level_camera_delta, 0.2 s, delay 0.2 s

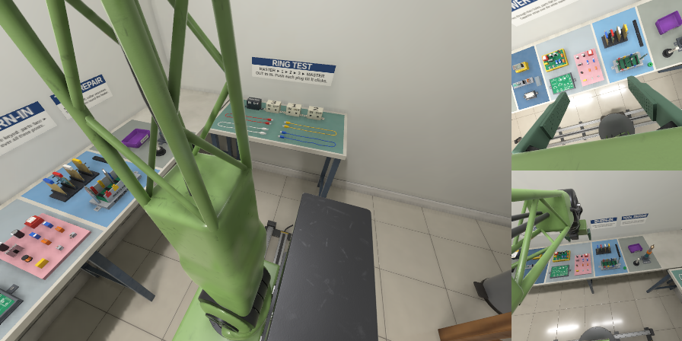R -603 183 360, -39 91 15, 37 0 93, 104. Base. Head -70 45. Camera 1488, 0 71 71, 100 0 0

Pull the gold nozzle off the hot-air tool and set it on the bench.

R500500500 B502394483
